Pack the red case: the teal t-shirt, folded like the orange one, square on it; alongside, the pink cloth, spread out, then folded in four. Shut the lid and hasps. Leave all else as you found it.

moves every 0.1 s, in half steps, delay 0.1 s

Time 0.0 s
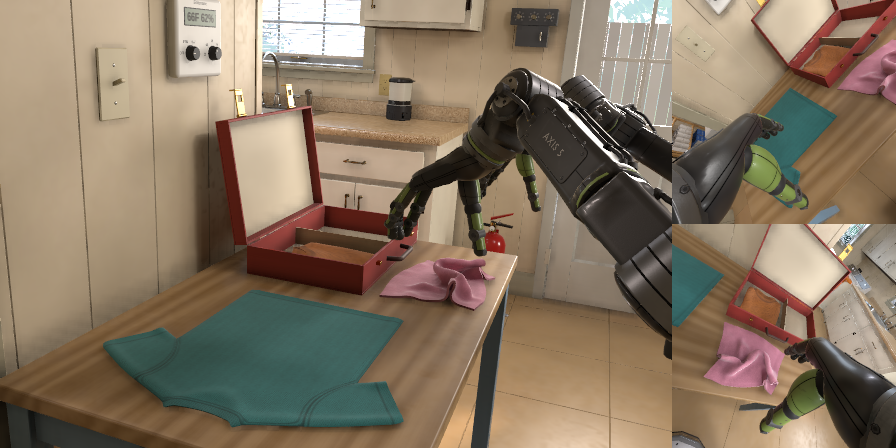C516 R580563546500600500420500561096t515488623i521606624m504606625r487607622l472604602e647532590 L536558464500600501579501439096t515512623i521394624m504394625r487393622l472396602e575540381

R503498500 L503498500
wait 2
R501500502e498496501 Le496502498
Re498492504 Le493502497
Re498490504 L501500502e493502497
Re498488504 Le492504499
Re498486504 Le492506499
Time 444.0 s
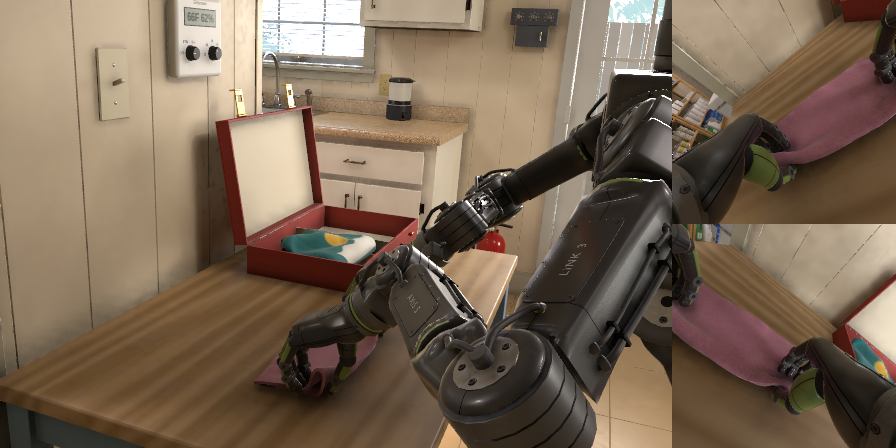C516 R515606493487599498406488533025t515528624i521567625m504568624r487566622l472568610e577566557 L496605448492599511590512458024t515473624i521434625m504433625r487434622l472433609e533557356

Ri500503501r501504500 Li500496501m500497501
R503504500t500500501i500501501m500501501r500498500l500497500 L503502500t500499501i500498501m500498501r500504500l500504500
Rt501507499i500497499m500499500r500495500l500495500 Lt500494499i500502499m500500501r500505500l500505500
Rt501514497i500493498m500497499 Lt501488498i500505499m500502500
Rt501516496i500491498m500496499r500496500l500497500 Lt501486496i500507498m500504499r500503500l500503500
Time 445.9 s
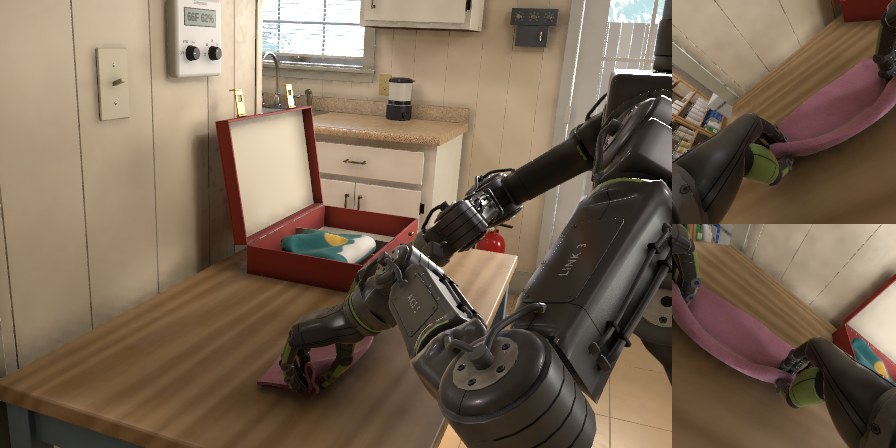C516 R515606493487599498406488533003t516543622i521560625m504561624r487558622l473559610e577566557 L496605448492599511590512458005t516458621i521439624m504437625r487441622l473439609e533557356

R506504501r500498500
Li499506499m500504499l499501500
L503504500
R504504502 Lt500493497i500507498r500501500
Lt500492497i500507498m500504499l500501500
hold
L504504499
hold
Lm500504499
R504502502 L504502499
R502496503 L503496500
R498488504499500498500 L498488501499500498500t500491497
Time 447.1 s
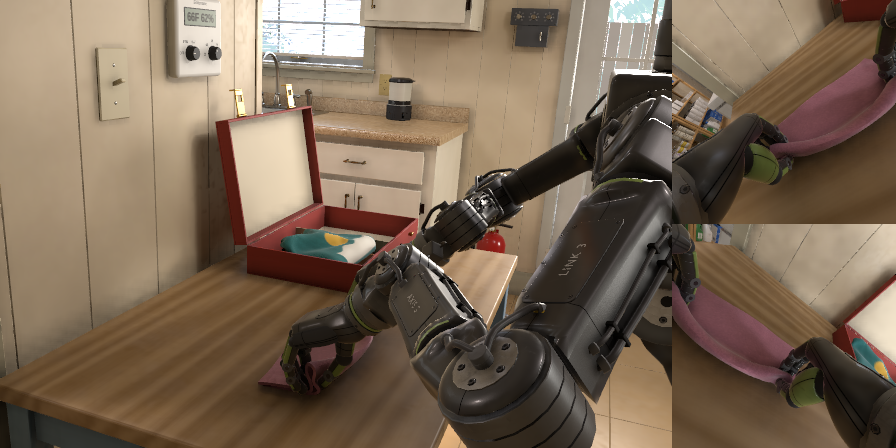C516 R515606493487599497406488533002t516543621i520560625m504560624r487556622l472558610e577566557 L496605449492599511590512458004t516459622i521440625m504439625r488443622l472441609e533557356

R496480505498500497500l500499500 L495480504r500501500
R495474506 L495474504499502498500i500507498m500503499l500501500
R493468507500500497500 L494470505499502496500
R493466507500500497500 L494466505i499508498
R493464507498500497500t501508497 L494464505498500497500t500491497m500503499r500501500l500501500
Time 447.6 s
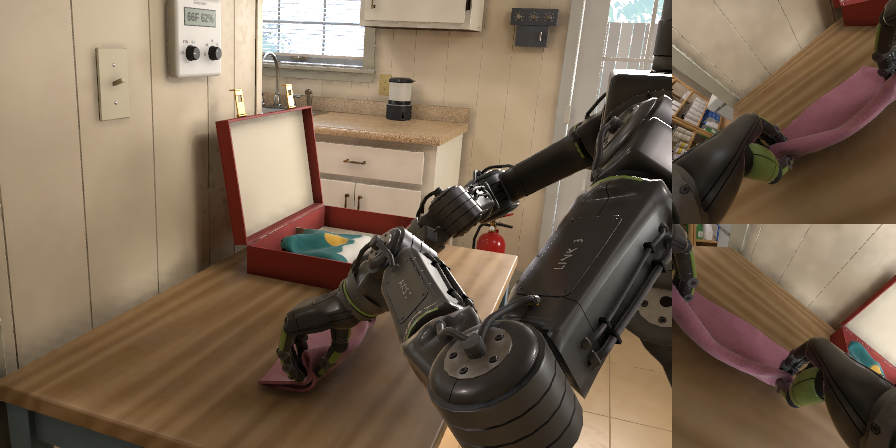C516 R514600494489599497406491533002t516543622i520560625m504560624r487556622l472557610e576564558 L494600449495599510590509458003t516458622i521440625m504441624r488444622l472442609e531556357

R493462507498500497500 L495462504
R495460506499500496500 L495462504498500497500t501490496i500508497m500503499
R495460504e482476503 L497460502498500497500i500509497m500504499r500501500l500501500
R495460504498500497500 L495460504499500496500
R496462505498500497500 L498462504499500496500
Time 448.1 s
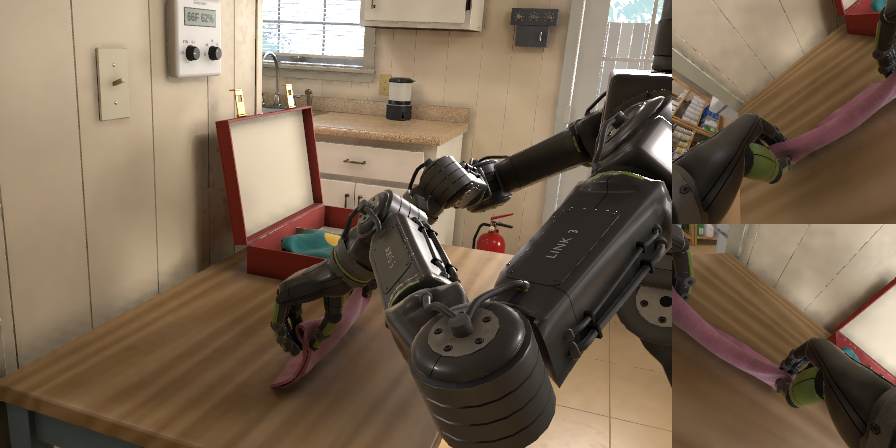C516 R512590495493600496406495533002t516543622i520560625m504560624r487556622l472557610e572559558 L492590450498600509590506457002t516458622i521440625m504441625r488445622l472443609e527553359

R497464507498500497500 L498464504498500497500
R497464507499500496500 L498464504498500497500t501489496
R498468504499500496500 L500468503498500497500
R500472503 L501472502498500497500
R501476502499500498500 L500476500
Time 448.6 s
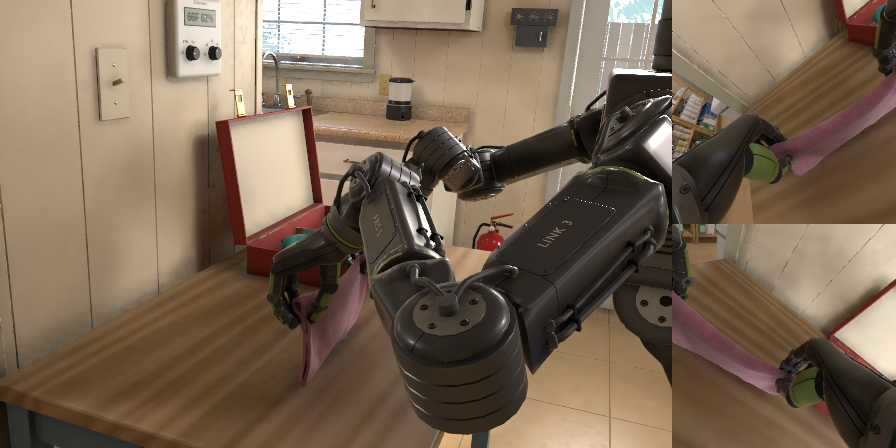C516 R510581496497600494406499533002t516543622i520560625m504560624r487556622l472557610e569554559 L491581450502600507590501457002t516458622i521440625m504442625r488445622l473443609e523550361

R501480502 L501480502499500498500
R501488502i500491498 L503488500
hold
Rm500497499
Rt501509497i500491497r500499500l500499500
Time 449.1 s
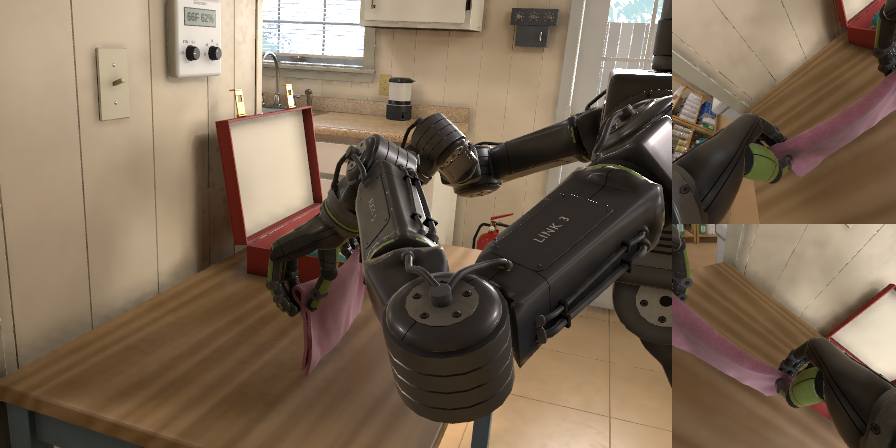C516 R510577497498600493406500533002t516542622i520559625m504560624r487556622l472557610e568552558 L491577450503600506590500457002t516458622i521440625m504442625r488445622l473443609e522549362

Rm500497499
Rt501510496
Rm500497499
hold
hold
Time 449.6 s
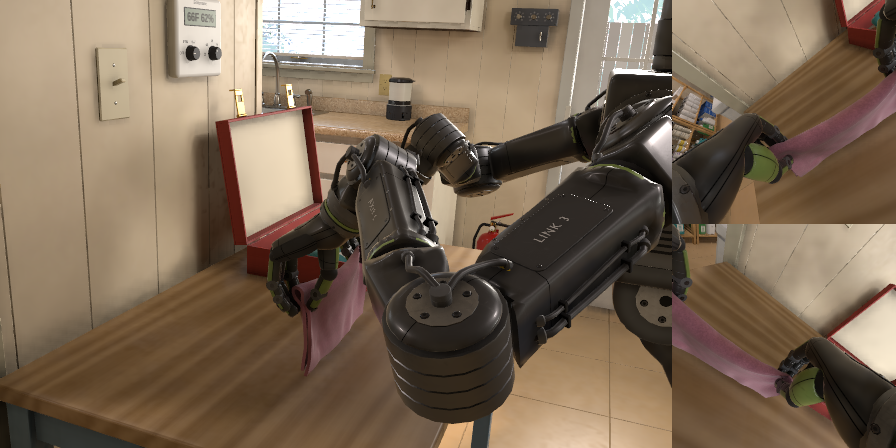C516 R510577497498600493406500533001t516542622i521559625m504559624r487555622l472556609e568552558 L491577450503600506590500457002t516458622i521440625m504442625r488445622l473443609e522549362

hold
hold
hold
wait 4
R500504503499500498500 L498504504
R495510506498500497500 L494510505500500497500
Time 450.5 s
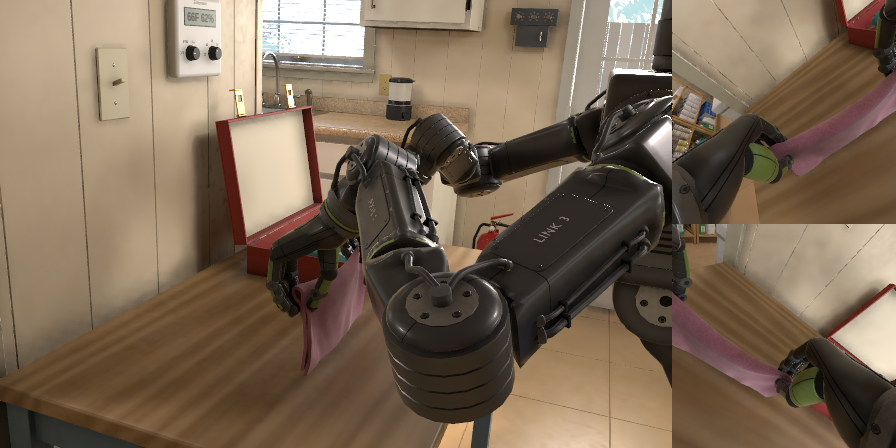C516 R510577497498600493406500533001t516542622i521559625m504558624r487555622l472556609e568552558 L491577450503600506590500457002t516458622i521440625m504442625r488445622l473443609e522549362

R490514507498500494500 L492514506498500494500
R489516505498500494500 L490516507496500495500
R487518507498500494500 L486518508496500495500
R486520508496498495500 L484518509498500494500
R483522510496500495500 L483520510498500494500
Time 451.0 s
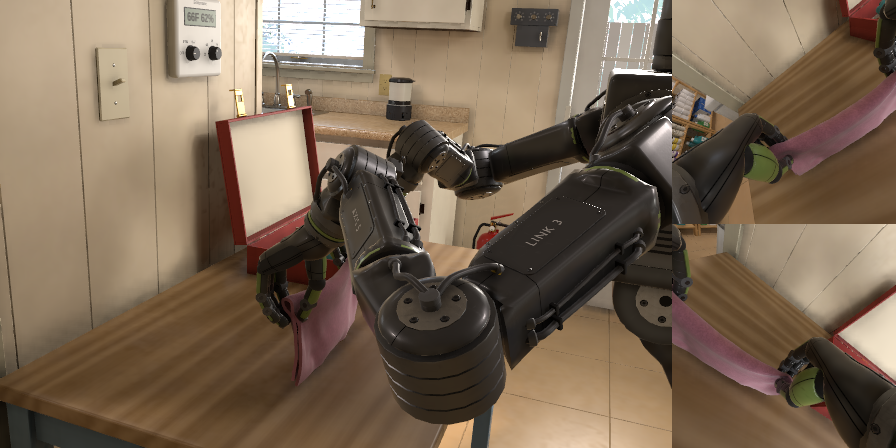C516 R506582498503600491406506533001t516542622i521559625m504558624r487555622l472556609e568553558 L487582452508600504590494457002t516458622i521441625m504442625r488445622l473443609e521551365

R481522511498500494500 L480522510498500494500
R480522510497500492500e496498498 L478522511498500494500
R478524511497500492500e496498498 L478522511498500494500
R477524512496500495500 L478524511496500495500
R477524512496500495500 L477522512495500494500e486502525
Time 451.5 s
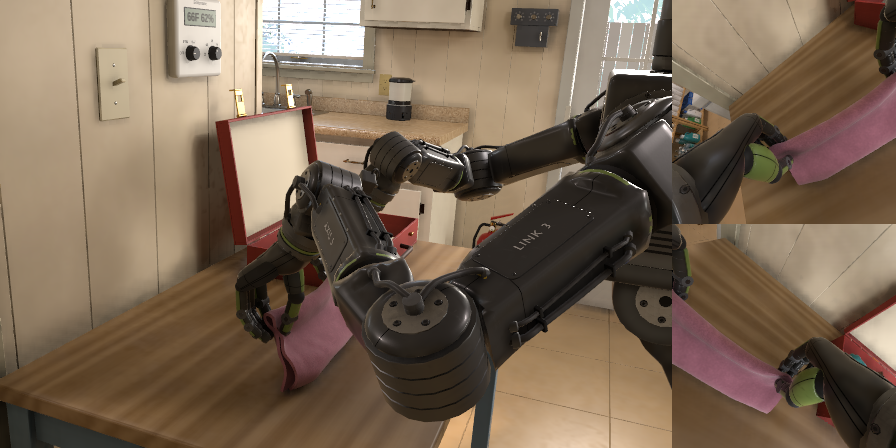C516 R500589501510599489406513532001t516542622i521559625m504558624r487555622l472556609e568554557 L481589454515599502590488458002t516458622i521441625m504442625r488445622l473443609e519553370

R475522513498500494500 L474520512497500492500
R472518513498500494500 L472518513498500494500
R471516514498500494500 L472518513496500495500
R471516514498500494500 L472516513496500495500
R472514513496500495500 L472514513498500494500
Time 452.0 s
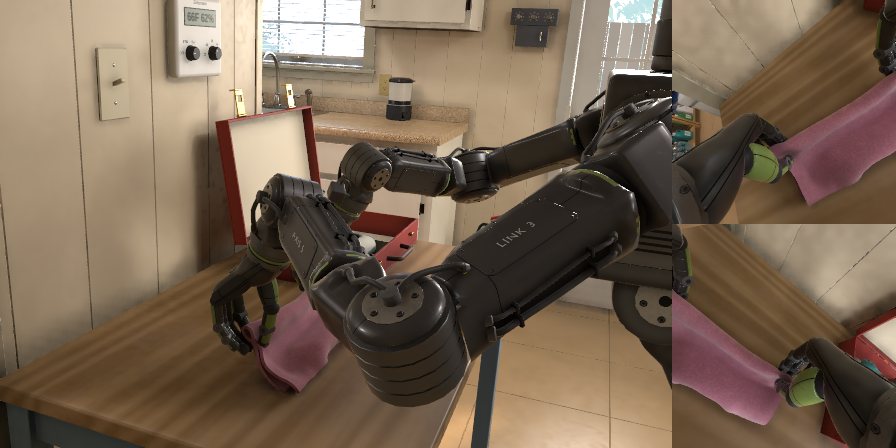C516 R492595504517598486407520532001t516542622i521559625m504558624r487555622l472556609e566554555 L474595458521598499588480458002t516459623i521441625m504442625r488445622l473443609e516554377

R475512513496500495500 L472510513499500496500r500501500l500501500
R475508513498500497500 L475508513498500497500
R477506512498500497500 L477506512498500497500
R478506511498500497500 L477504509
R481504511 L481504508499500498500
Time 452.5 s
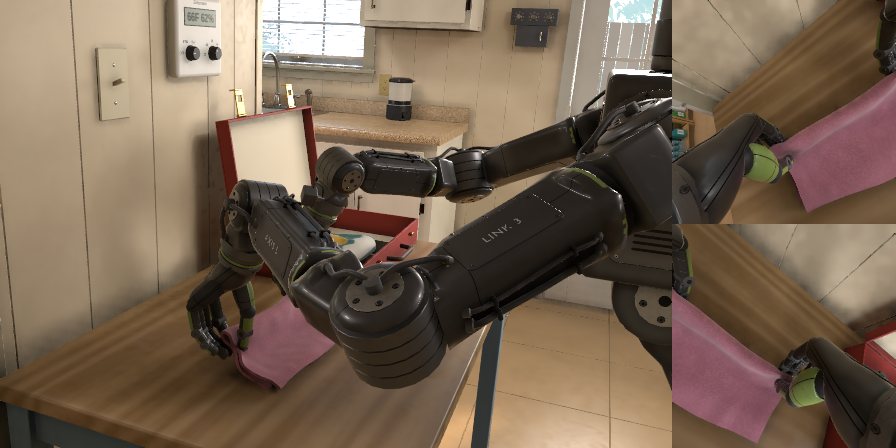C516 R485599507521596484408526531001t516542622i521558625m504558624r487555622l472556609e562553551 L466599461526596497587475458002t516459623i521441625m504442625r488446622l473444609e513555384

R483502507499500498500 L483502507
R487500507 L487500507499500498500
L495498504
R501498502 L501498502
hold
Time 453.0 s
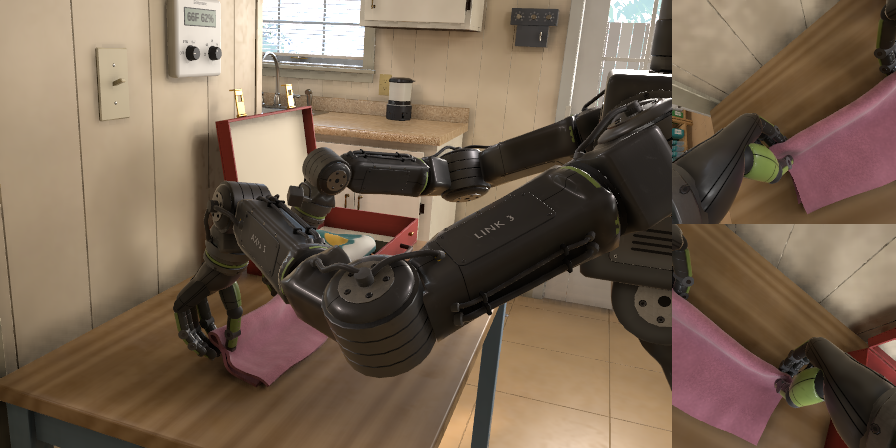C516 R481600508523596483409527531001t516542622i521558625m504558624r487555622l472556609e560552549 L462600462528596496587473458002t516459623i521441625m504442625r488446622l473444609e511555389

hold
Rt500510496 Lt501490497
Rt500508497i499492498m500498500 Lt500491497i500507498
R501498502i500493498r500499500 L501498502t500492497m500502499
R500498503t500505498i500494498m500499500r500501500l500501500 L498498501t500495498i500505498m500501499r500498500l500499500
R500498503t499498500i500499499m500502500r500504500l500504500 Lt499502500i499501499m500499500r500495500l500495500
R500498503t499489502i500505500m500506501r500508499l500509500 L498496501t499511501i500496500m500494500r500491500l499490500
R498496504t499491502i500504500m500505501r500507500l500507500 L497496502t499510502m500496501l500493500
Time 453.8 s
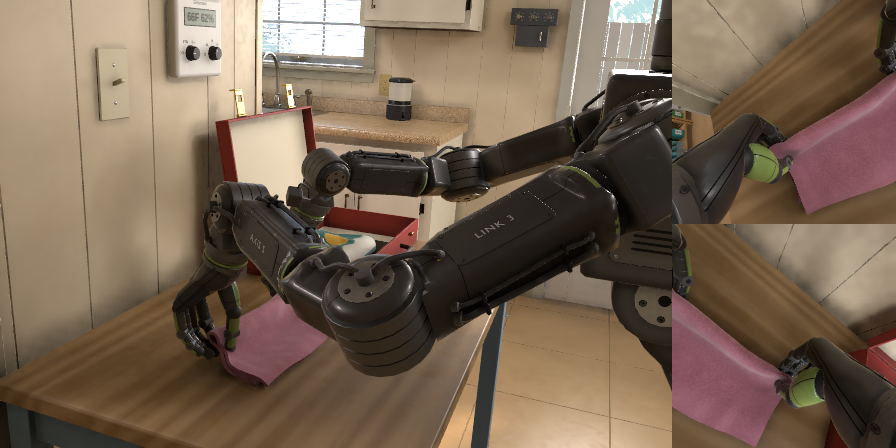C516 R481600509523596483409527531004t516540623i521559625m504559624r487557622l472559609e560552549 L462600463528596496587473458005t516460623i521440625m504441625r488443622l473441609e511555389

R497496502t499486501i500510500m500509500r500510500l500510500 L497496502t499515501i500491500m500491500r500490500l500491500
R497498502t500495500i500504500m500503500r500504500l500504500 L497498502t500506500i500496500m500497500r500496500l500496500
R496498505t500492500i500507500m500507500r500508500l500507500 L495496504t500507500i500493500m500493500r500493500l500492500
R495496506t500497500i500503500m500503500r500504500l500503500 L494496505t500502500i500497500m500497500r500496500l500496500
R490494507500500500500t500494500i500506500m500506500r500507500l500506500 L489494505t500505500i500495500m500494500r500494500l500494500
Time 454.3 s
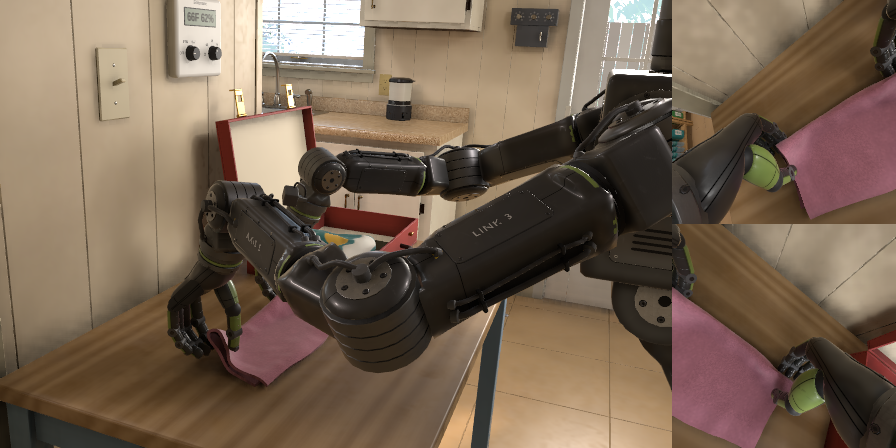C516 R479600510523596483409527531028t515525624i521568625m504568625r487569622l472571610e559552548 L460599463528596496587473458029t515475624i521431625m504431625r488432622l472429609e510554390

R486492508t500497500i500503500m500503500r500503500 L486492505m500497500
R485490511t500495500i500505500m500505500r500505500l500506500 L485490506t500505500i500495500m500495500r500495500l500495500
R487488509l500503500 L485488506
R492488506501500502500t500495500i500504500m500504500r500504500l500504500 L491486504501500502500t500505500i500496500m500496500r500496500l500496500
R500486503504500505500i500503500m500503500r500503500 L498486501502500506500m500497500r500497500l500497500
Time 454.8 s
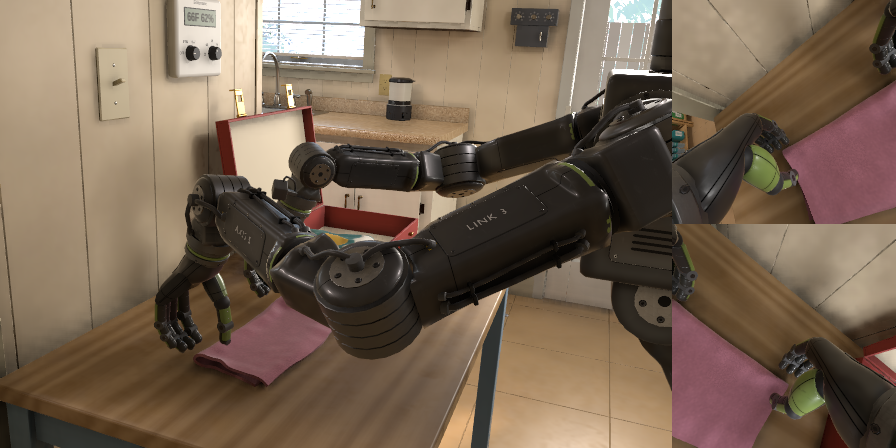C516 R475598512523596483409527531040t515519624i521575625m504575625r487575622l472577610e557550546 L455598465528596496587473458041t515481624i521425625m504425625r487425622l473423609e509553394

R505482504504502509500t500496500i500503500m500504500r500504500l500504500 L503484498503500508500t500504500i500497500m500496500r500496500l500496500
R507480503504502512500t500497500i500503500 L505480496504500509500t500503500i500497500l500497500
R508478501505500511500t500496500i500503500m500503500r500503500l500503500e506492515 L505476496504500512500t501503500i500497500m500497500r500497500l500497500
R508474501505498511500i500503500m500503500r500503500l500503500 L506474498505500514500t501503500i500497500m500497500r500497500l500497500
R509470499504500512500t500497500i500503500m500503500r500503500l500503499 L509472496505500514500t500503500i500497500r500497500l500497500
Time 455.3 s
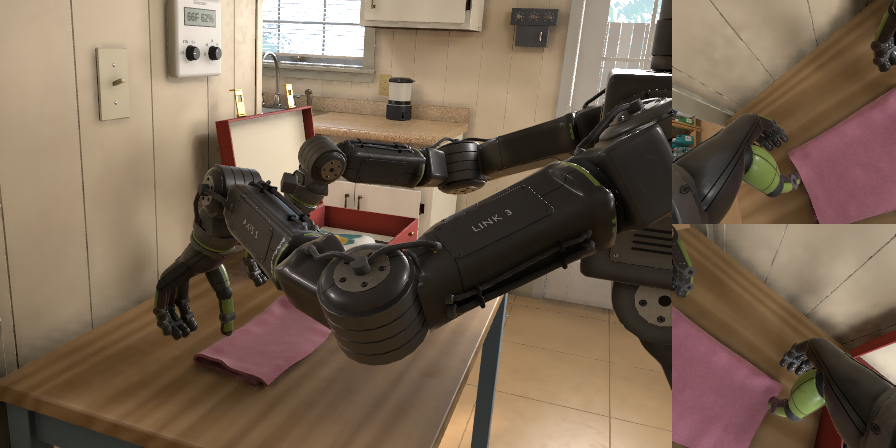C516 R475593512514598487407518532051t515514624i521580625m504580625r487580622l472582610e559549549 L455593464519598500589483458051t515486624i521420625m504420625r487420622l473417609e510552390

R512472499504500512500 L512470496504500512500
R510480500503500508500 L509478499503500508500
R506490501 L504490499
hold
hold
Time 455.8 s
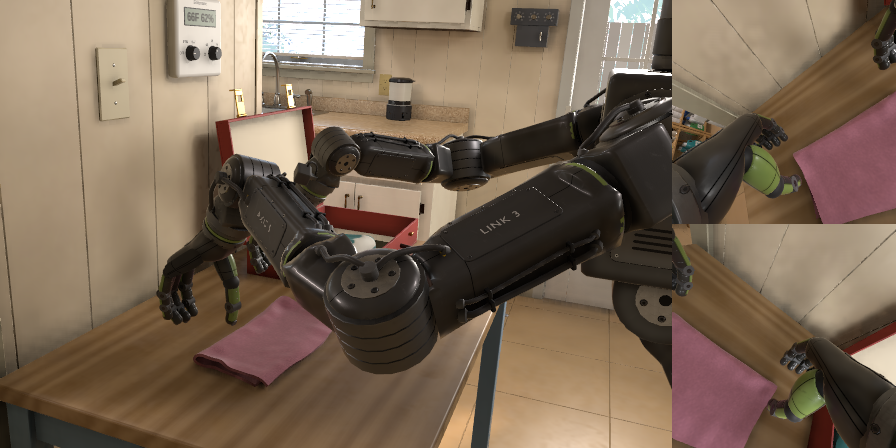C516 R476588512507599490406510533055t515512624i521582625m504582625r487583622l472585609e561548552 L456588463512599503590491457055t515488624i521418625m504418625r487417622l473415609e511552386

R502498499501494502500 L508498501500504500500t500501500m500499500
R503496500501488502500t500499500i500501500r500501500 L514496499501510502500i500499500r500499500
R503498500501486502500 L518496497500514503500
R502496499500484503500m500501500l501501500 L520498498500516503500t500501500m501499500l500499500
R502498499500482503500 L522498499501518502500
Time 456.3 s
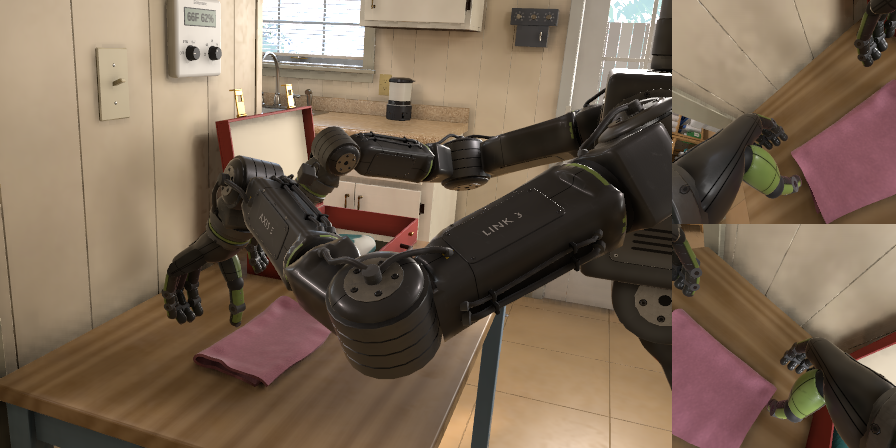C516 R476588512507599491403509524056t515511624i521583625m504582625r487583622l472585609e561548553 L459588463511599502586492450057t515489624i521417625m504418625r487417622l473415609e512552384

R500498500502480503500t500499500i500501500m500501500r500501500 L523498498501520502500t500501500i500499500m500499500r500499500
R502498499502478503500 L526498498500522503500e504494482
R500498497502476503500t501498500i500501500m500501500l500501500 L526498498501524504500t500501500i500499500m500499500r500499500l500499500
R500498497501476504500 L527496503501524504500
R499496496501474504500i500501500m500502500r500501500 L527498503501526504500t500501500i500499500m500499500r500499500
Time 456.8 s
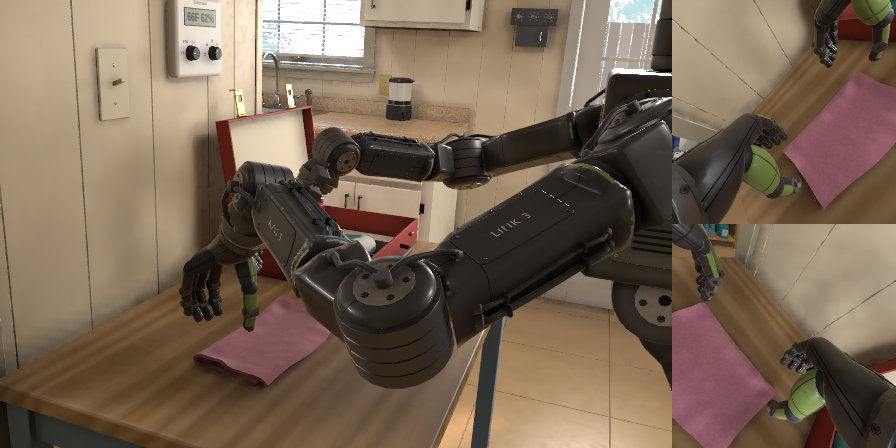C516 R475588511506600494400506504059t515510624i521584625m504584625r487584622l473586609e562548555 L465588462508600501574495433059t515490624i521416625m504416625r487416622l473413609e513551379

R499498496502472503500t500499500 L528498504501528504500
R498498494504472505500i500502500r500502500l500500501 L528498504502528503500t500501500i500498500m500499500r500499500l500499500
R500498493502472506500 L528498504502528503500t500501500m500499500r500499500
R500498493501472504500t500499500m500501500l500501500 L527496507501530504500t500502500m500498500r500499500l500499500
R500498493502470503500l500501500 L525496511501530504500r500499500
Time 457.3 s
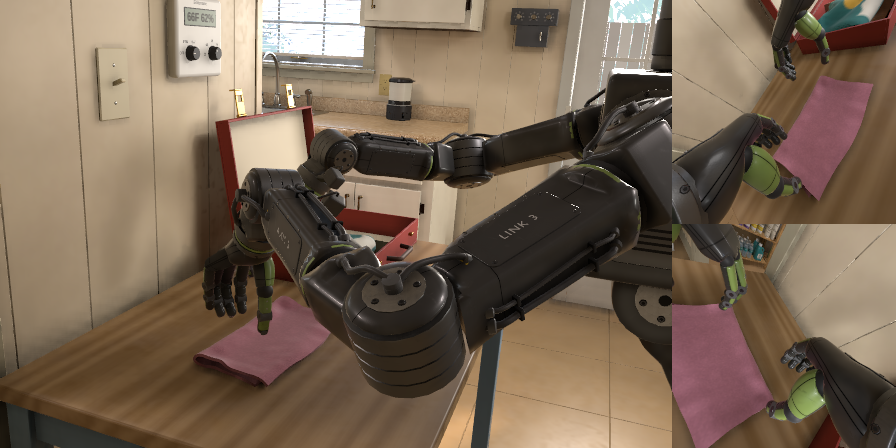C516 R474588510503600498403502478062t515509624i521585625m504585625r487586622l473587610e563548556 L471588463503600500554498416061t515491624i521414625m504415625r487414622l473412609e515551375

R499496491502468503500t500498500i500501500r500501500l500502500 L521498512501530504500i500499500r500499500
R499496491501470504500 L521498512501530504500r500499500
R500498490501472504500m500501500 L519498513501530504500t500501500m500499500r500499500l500499500
R499500488500472503500 L519500516502528503500r500499500
R498502487498472501500t500499500i500501500m500501500r500501500l500501500 L517502517502528503500t500501500i500499500r500499500
